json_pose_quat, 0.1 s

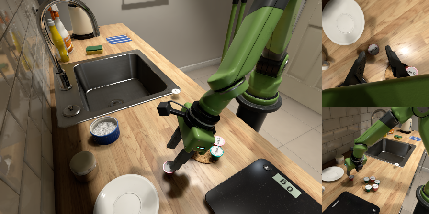R 449 110 62, 38 -15 -91, -36 -93 1, 52. Camera 591 347 457, -33 -69 -64, -89 45 -2
{"arm": {"position": [0.449, 0.110, 0.062], "rotation": [0.041, 0.961, -0.180, 0.206], "gripper": 0.052}}

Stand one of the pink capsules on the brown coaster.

{"arm": {"position": [0.461, 0.114, 0.050], "rotation": [0.034, 0.965, -0.155, 0.211]}}
